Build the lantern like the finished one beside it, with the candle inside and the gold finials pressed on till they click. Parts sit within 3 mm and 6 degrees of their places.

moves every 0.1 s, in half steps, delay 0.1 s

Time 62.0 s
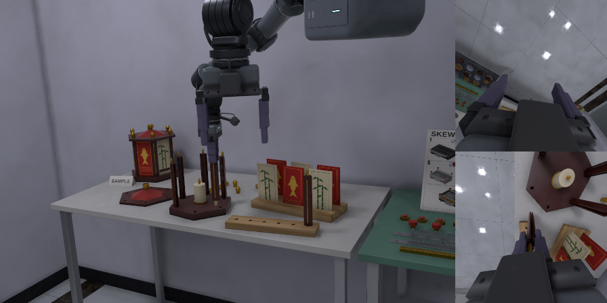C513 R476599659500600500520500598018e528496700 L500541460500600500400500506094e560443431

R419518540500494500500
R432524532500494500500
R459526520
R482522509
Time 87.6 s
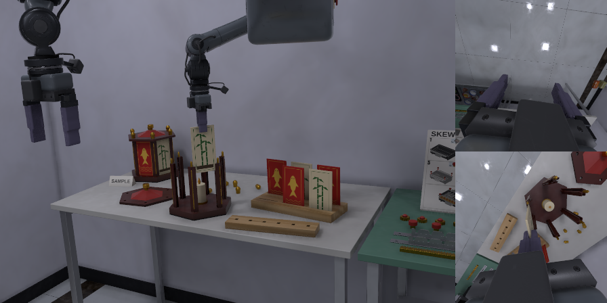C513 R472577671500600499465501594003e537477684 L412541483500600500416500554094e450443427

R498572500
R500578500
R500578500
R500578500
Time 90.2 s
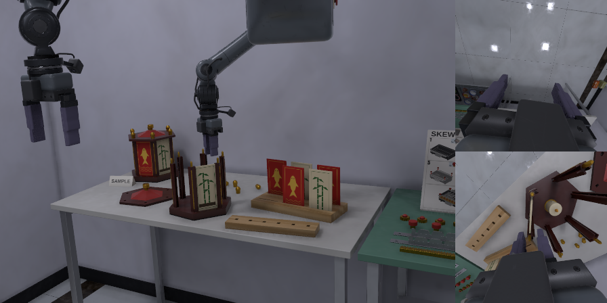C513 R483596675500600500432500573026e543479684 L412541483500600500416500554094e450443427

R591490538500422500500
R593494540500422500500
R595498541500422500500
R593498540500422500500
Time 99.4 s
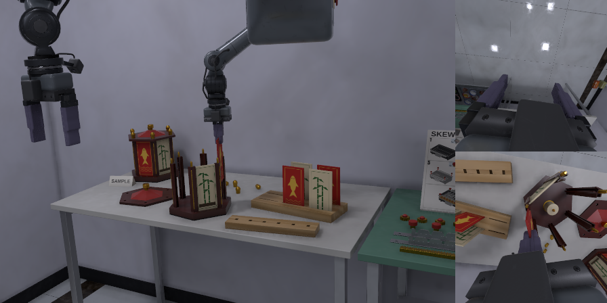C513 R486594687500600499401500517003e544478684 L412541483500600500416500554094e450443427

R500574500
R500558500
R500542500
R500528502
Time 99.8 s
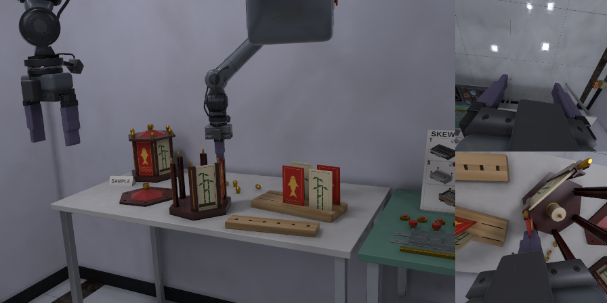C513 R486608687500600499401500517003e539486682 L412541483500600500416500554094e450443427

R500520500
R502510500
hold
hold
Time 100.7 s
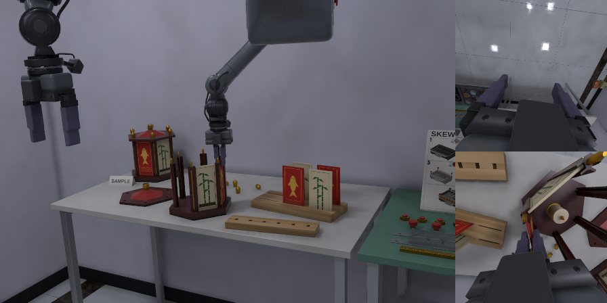C513 R486610687500600500401500517026e538488682 L412541483500600500416500554094e450443427

hold
R502496500
R502480500
R502462500500498500500
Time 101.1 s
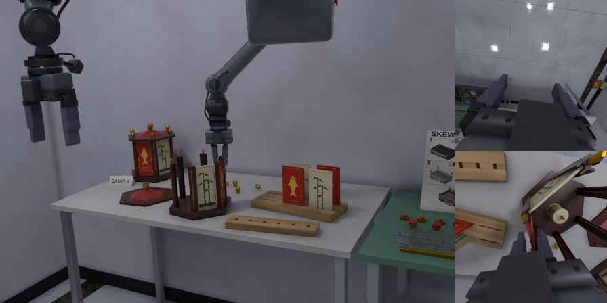C513 R486608687500600499401500517026e539486682 L412541482500600500416500554094e450443427

R510446498500492500500
R527440492500484500500
R559456485500470500500
R586478477500456500500
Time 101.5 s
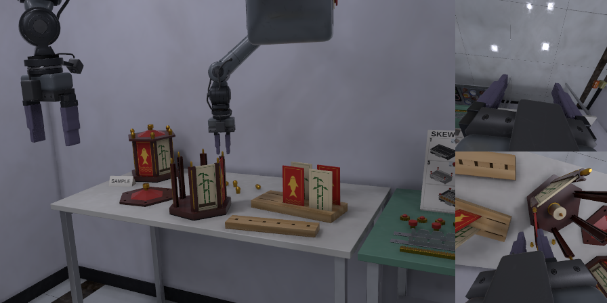C513 R493597686499600500400499503026e547476685 L412541483500600500416500554094e450443427

R599494472498454498500
R599500472498456500500
R597504472500456500500
R599508472500456500500
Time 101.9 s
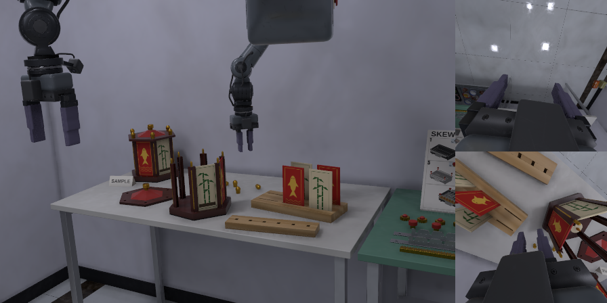C513 R515597680500600500405500468026e557465685 L412541483500600500416500554094e450443427

R597510474500456500500
R597512474500456500500
R597516474500456500500
R593520476500456500500
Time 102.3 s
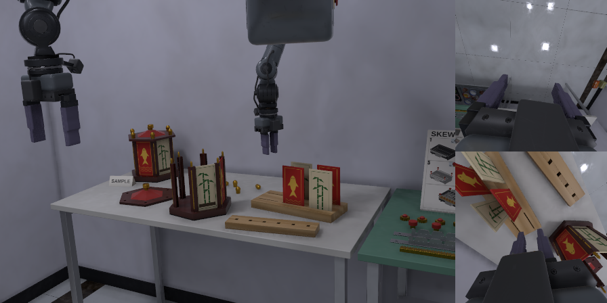C513 R537599674501600500421501438026e560458684 L412541483500600500416500554094e450443427

R580524478500460500500
R562526481500468500500
R538526490500478500500
R517522496500490500500
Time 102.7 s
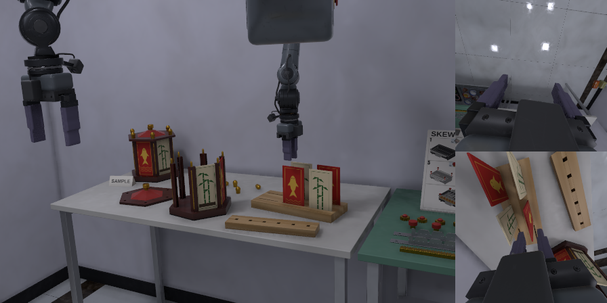C513 R551605670500600500439501421026e560461684 L412541482500600500416500554094e450443427

R504514499500496500500
hold
hold
hold
hold
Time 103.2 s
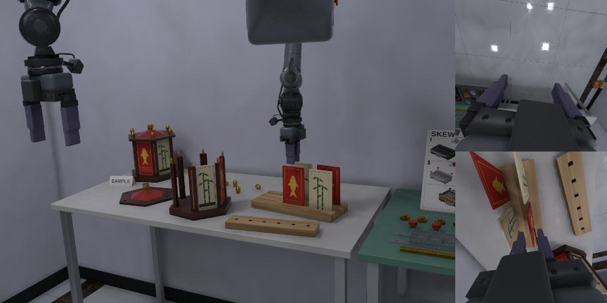C513 R552607670500600500441501420026e560463684 L412541483500600500416500554094e450443427

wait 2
R498520500498502502500
R496542499
R497544495
R498534498
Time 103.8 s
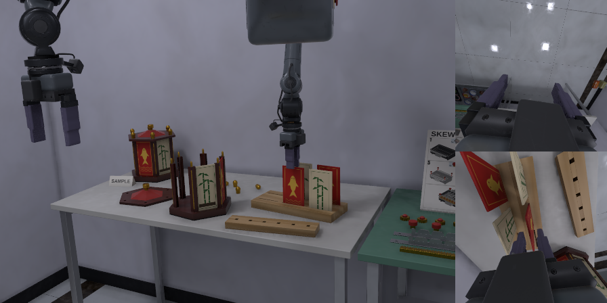C513 R551614669500600499440499420026e559469684 L412541482500600500416500554094e450443427

R500520500
hold
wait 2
R500500500500500500493
hold
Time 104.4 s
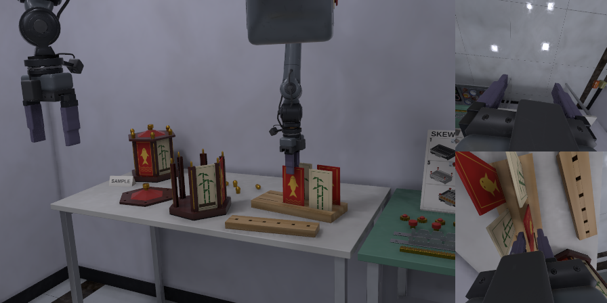C513 R551616670500600499440499420026e559472684 L412541483500600500416500554094e450443427

hold
hold
hold
R500500500500500500493
hold
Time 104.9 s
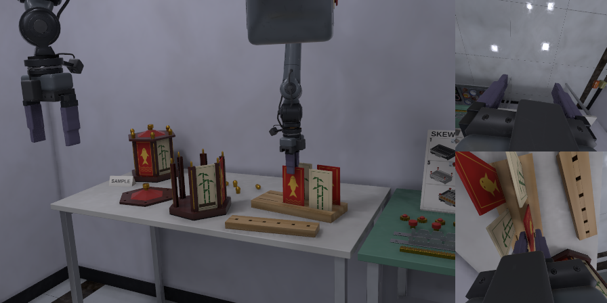C513 R551616669500600499440499420012e559472684 L412541483500600500416500554094e450443427

R500500500500500500496
hold
R500500500500500500497
hold
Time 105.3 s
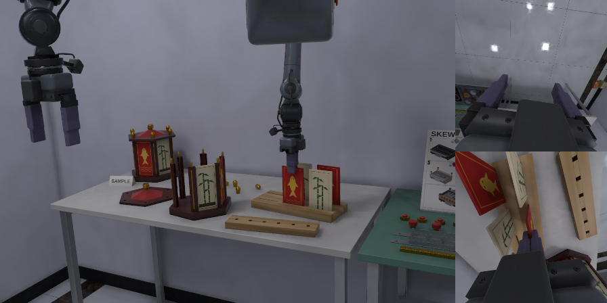C513 R551616670500600499440499420003e559472684 L412541483500600500416500554094e450443427

hold
R500488500
R500470500
R496456499500504500504
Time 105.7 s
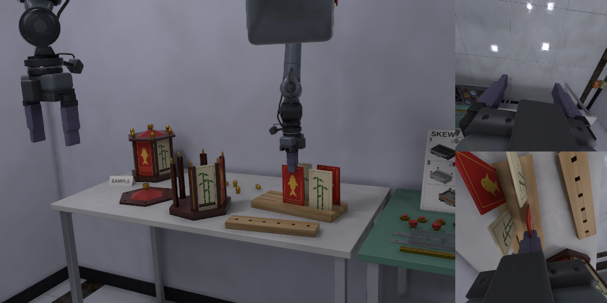C513 R551613669500600500440500420003e559469684 L412541483500600500416500554094e450443427

R492448497500508500500
R479444491500524500500
R460444486498548500500
R442446481498564498500e513464496
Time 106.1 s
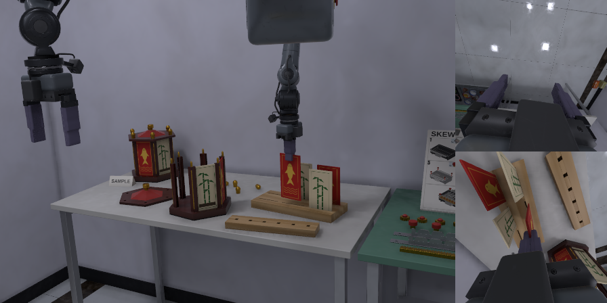C513 R546601668500600499425499434003e561458684 L412541483500600500416500554094e450443427

R430446481498570498500
R423446486498574500500
R420446492496576499500
R416448493496576499500
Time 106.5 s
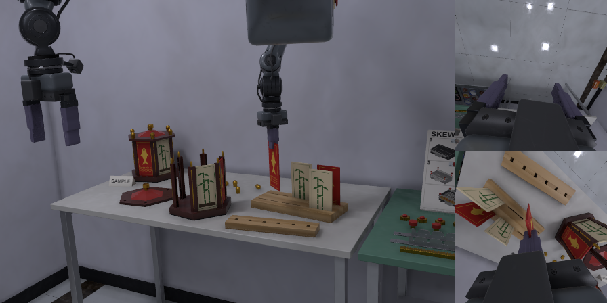C513 R529589664500600497401499484003e563453683 L412541483500600500416500554094e451443427

R415448497498576500500
R413450499498576500500
R413450503498576500500
R410452505498574502500
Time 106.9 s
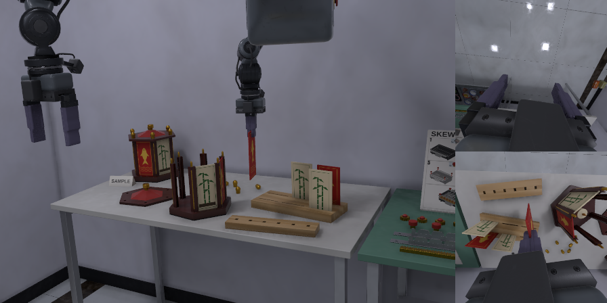C513 R510577664498600497409500541003e562455683 L412541483500600500416500554094e450443427

R412454507498576502500
R412456509498576502500
R411458511498576502500
R411460511500576502500
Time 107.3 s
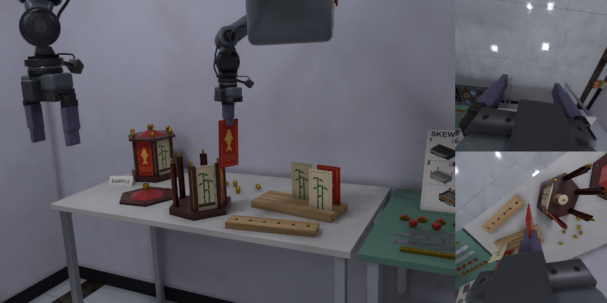C513 R491567666495600497447500585003e556461685 L412541483500600500416500554094e450443427

R413462513500576502500
R415466513499574504500
R417472514501574504500
R419478514502576502500e436538498
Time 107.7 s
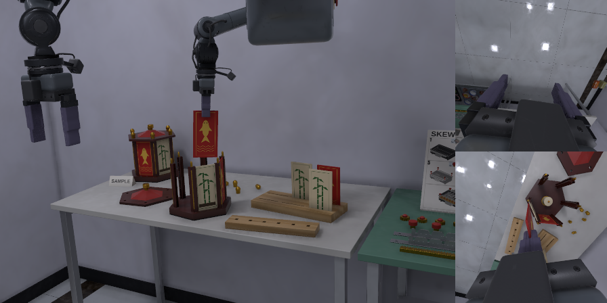C513 R472559669492600501501499600003e545471685 L412541483500600500416500554094e450443427

R423486513500576502500e430530496
R432494510502570502500e434520494
R446506508502564502500e442510493
R461514506502548502500e456500495
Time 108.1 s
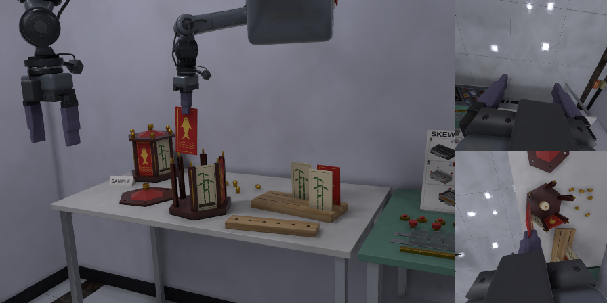C513 R456558671492600506553499585003e530475684 L412541483500600500416500554094e450443427

R479518503502526502500e474500496
R492514501500510500500e492500499
R498508500e496500499
hold
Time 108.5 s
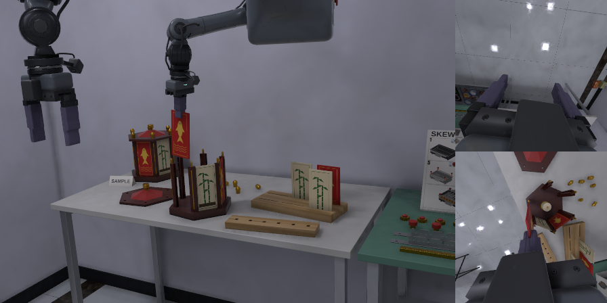C513 R453561671493599507563499578003e527475684 L412541483500600500416500554094e450443427

hold
hold
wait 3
R501506504500502502500
R501514504
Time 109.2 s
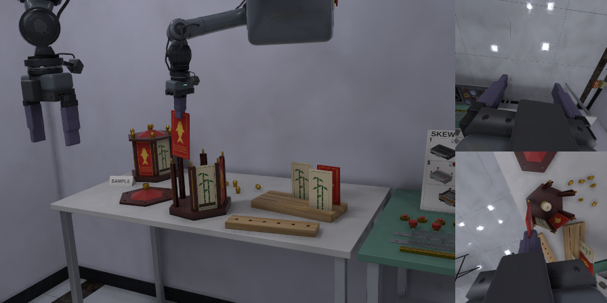C513 R453561671492599507563499578003e527475684 L412541483500600500416500554094e450443427

R502524502500502502500
R500528500
R500526500
R500518500
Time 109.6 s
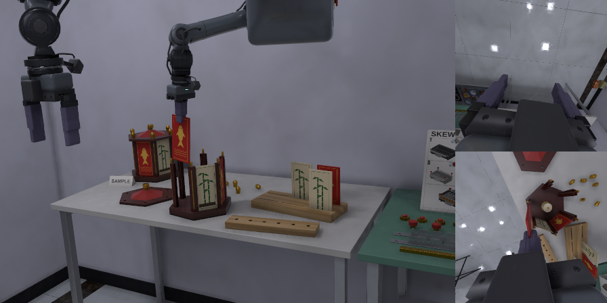C513 R454567672492599507564500577003e527477683 L412541483500600500416500554094e450443427

R500510498
R502504498
R497504504497500495500
R491508509493500491500
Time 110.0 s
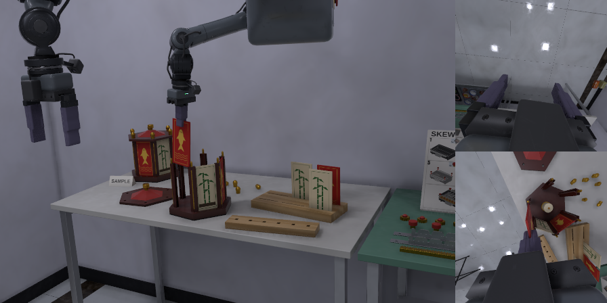C513 R454569672492599507564500577003e526478683 L412541483500600500416500554094e450443427

R484512510492500489500
R486514510492500489500
R491514507
R497514504
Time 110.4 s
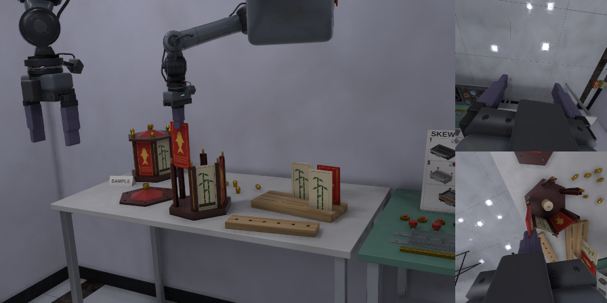C513 R451571674500600500564500577003e520480681 L412541483500600500416500554094e450443427

R500510500
R500504500
hold
hold
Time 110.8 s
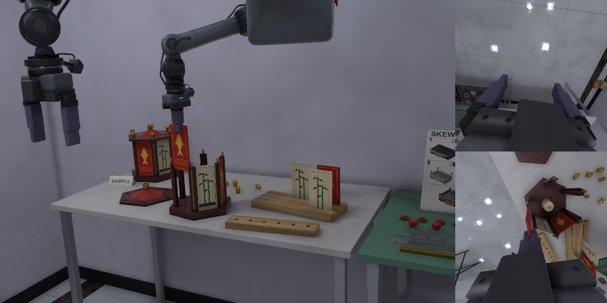C513 R451573674500600501564500577003e519481681 L412541483500600500416500554094e450443427

R500518500
R500538500
R500558500
R500572500
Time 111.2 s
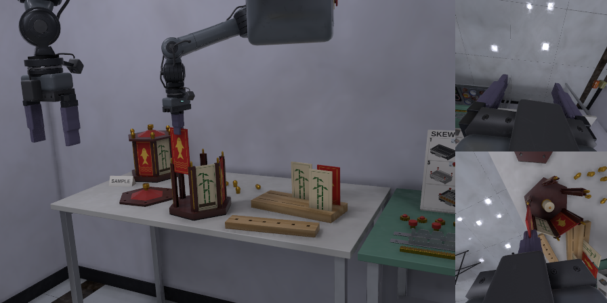C513 R451579674500600501564500577003e518484680 L412541483500600500416500554094e450443427

R500580500
R500580500
R500578500
R500572500
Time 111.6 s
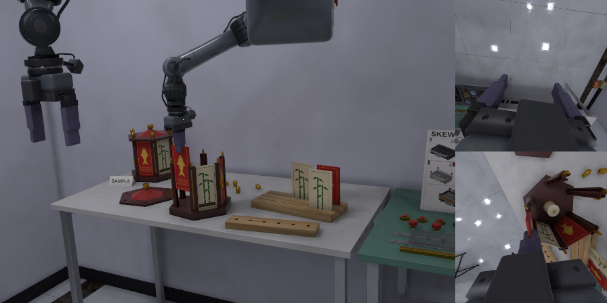C513 R451597674500600500564500577003e514492676 L412541483500600500416500554094e450443427

R500558500
R500542500
R502530502e489508490
R500520500
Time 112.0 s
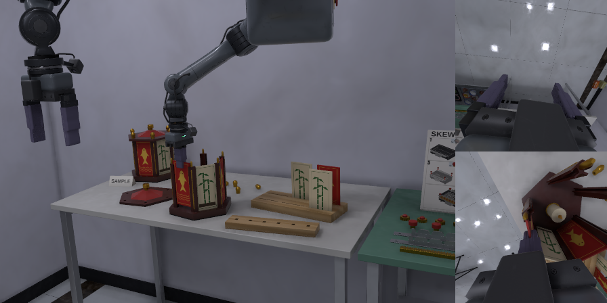C513 R451609674500600500564500577003e511497672 L412541483500600500416500554094e450443427

R500510502
hold
R500502500
hold
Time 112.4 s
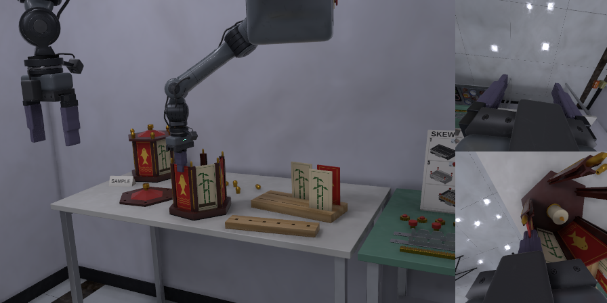C513 R451611674500600500564500577003e511498672 L412541483500600500416500554094e450443427

R500502500500500500523
hold
hold
hold
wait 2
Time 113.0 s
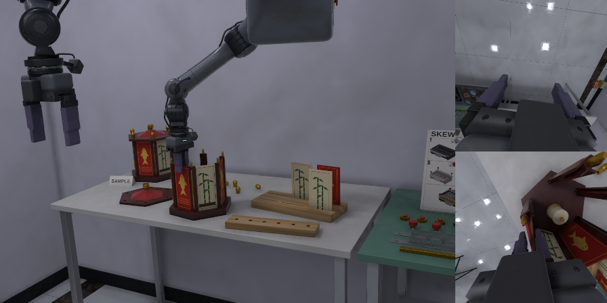C513 R451611674500600500564500577026e511498671 L412541483500600500416500554094e450443427

R500496500
R500478500
R502460500500498500500
R510446501500488500500
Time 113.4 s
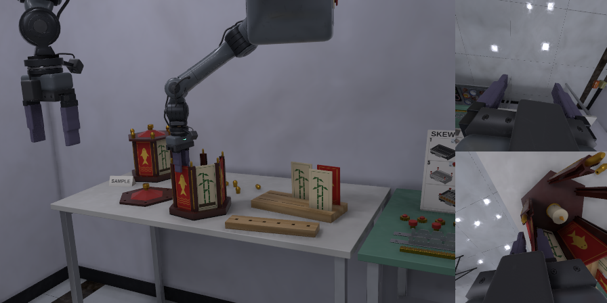C513 R451608674499600500564500577026e513495673 L412541482500600500416500554094e450443427

R524442502500474500500
R548454505500452500500
R568472506500434500500
R582486506498428498500
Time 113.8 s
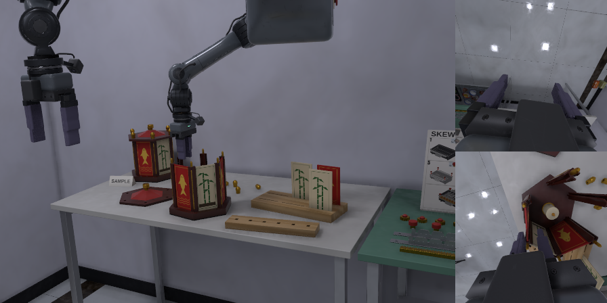C513 R459597675499600501540500592026e523487680 L412541483500600500416500554094e450443427

R586492507498428498500
R590496507500426500500
R596500506500426500500
R596500506498426500500
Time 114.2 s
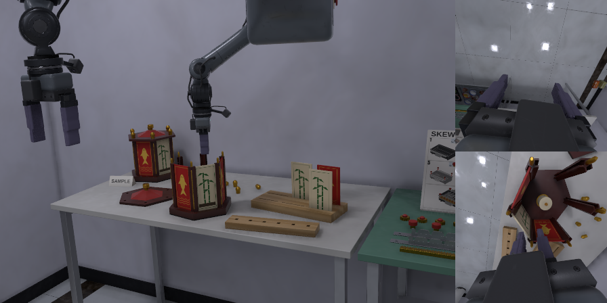C513 R478595677500600500484500599026e538479684 L412541483500600500416500554094e450443427

R594500508498426500500
R596502508500426500500
R598504507500426500500
R600504509500426500500
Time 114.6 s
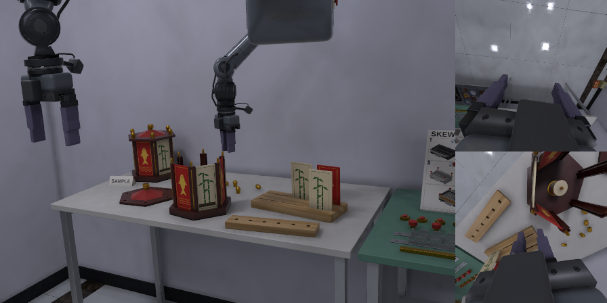C513 R500596678500600500434500575026e552470685 L412541483500600500416500554094e450443427

R598504509500426500500
R596506506500426500500
R596508506500426500500
R596508508500426500500e533470493
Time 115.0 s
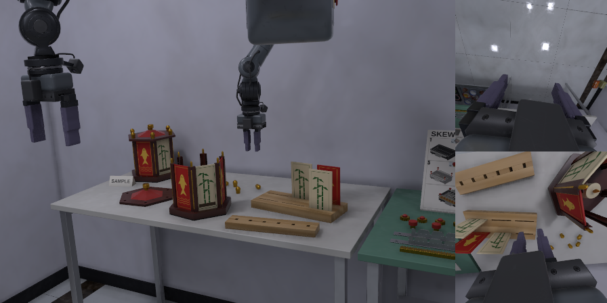C513 R522597680500600500404500527026e560461684 L412541483500600500416500554094e450443427

R594508510500426500500e529476492
R592510508500426500500
R590512507500426500500
R588516507500426500500
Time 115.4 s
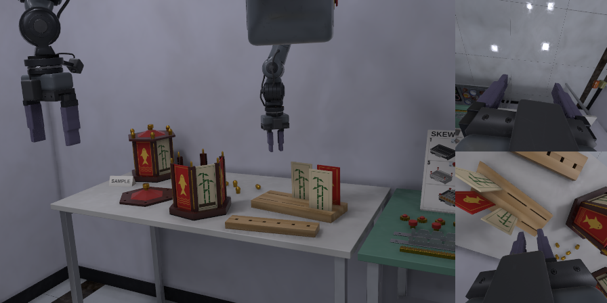C513 R543599682500600500404500471026e565457682 L412541483500600500416500554094e451443427

R582518508500428500500
R566520504500436500500
R550522503500446500500
R530524502500466500500
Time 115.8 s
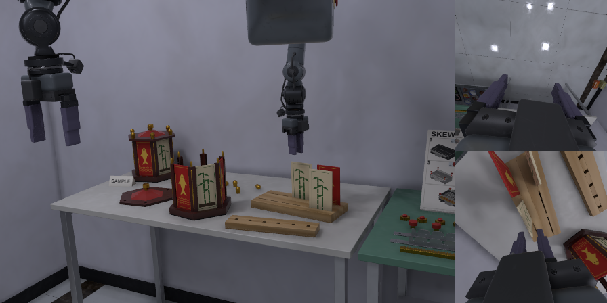C513 R559603684500600500431500427026e564458683 L412541483500600500416500554094e451443427

R514520500500484500500
R504512499
hold
R500500502
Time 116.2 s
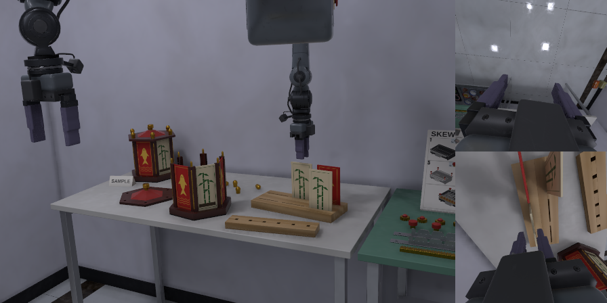C513 R562607684500600500440500420026e563461683 L412541483500600500416500554094e451443427

hold
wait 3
R498522500
R496542499
R497544495
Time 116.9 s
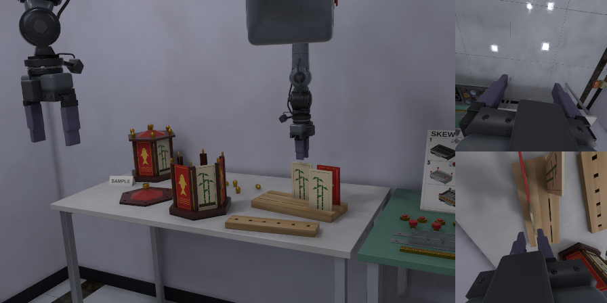C513 R562610684500600500440500420026e561466684 L412541483500600500416500554094e450443427

R498534500500502502500
R500520500
R500506500500500500500
R500500500
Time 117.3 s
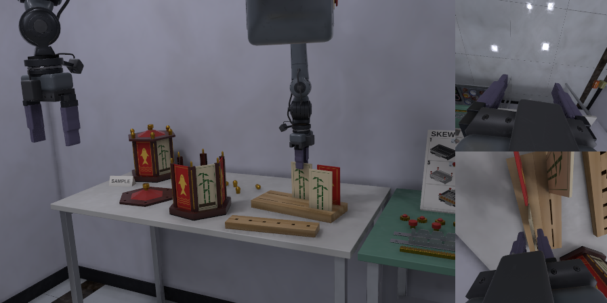C513 R562616684500600500440500420026e559471684 L412541483500600500416500554094e450443427

hold
R500500500500500500493
hold
hold
hold
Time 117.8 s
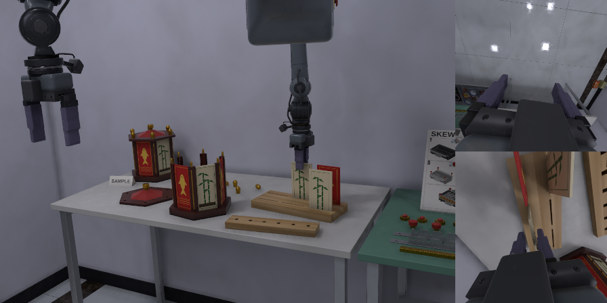C513 R561616684500600500440500420019e559471684 L412541483500600500416500554094e450443427

R500500500500500500493
hold
R500500500500500500496
hold
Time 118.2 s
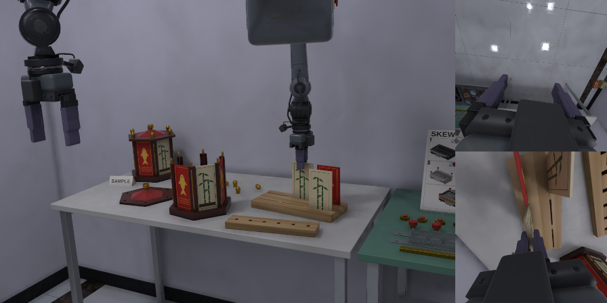C513 R561616684500600500440500420006e559471684 L412541483500600500416500554094e451443427

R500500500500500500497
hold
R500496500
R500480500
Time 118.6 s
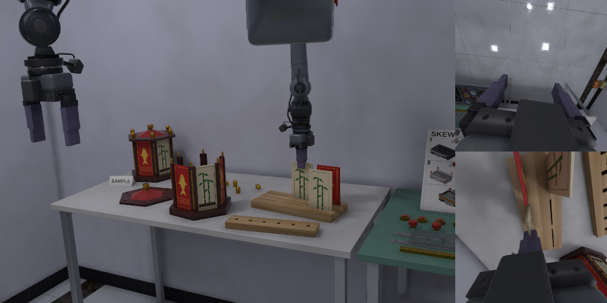C513 R562616684500600500440500420003e559470684 L412541483500600500416500554094e451443427

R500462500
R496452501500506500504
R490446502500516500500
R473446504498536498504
